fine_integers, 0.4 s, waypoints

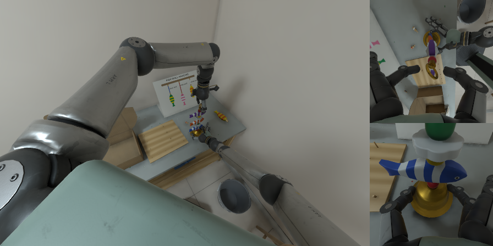R 647 149 30, 55 68 -49, 81 -57 11, 64, tips 0 -42 146, 23 103 128, 0 39 147, -23 103 128. L 652 154 287, 0 1 -100, -81 -59 0, 44, tips 0 32 129, 23 -102 129, 0 -29 131, -23 -103 129. Base. Head 23 52. Camera 125 30 809, 57 24 -79, 39 -92 0
64739,14916,2977,-21151,-11873,-13177,6379,0,-4227,14566,2303,10347,12827,0,3922,14691,-2303,10348,12827,65244,15393,28711,-28002,14154,101,4374,0,3215,12901,2303,-10232,12900,0,-2929,13084,-2303,-10267,12916,0,0,0,3986,9006

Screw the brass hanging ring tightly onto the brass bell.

64680,14823,2622,-21200,-11926,-13145,4882,0,-3554,14535,2303,10348,12779,0,2749,14576,-2303,10349,12779,65285,15399,28685,-27994,14176,107,2884,0,2477,12904,2303,-10312,12870,0,-2115,13079,-2303,-10259,12925,11,-9,0,3991,9004
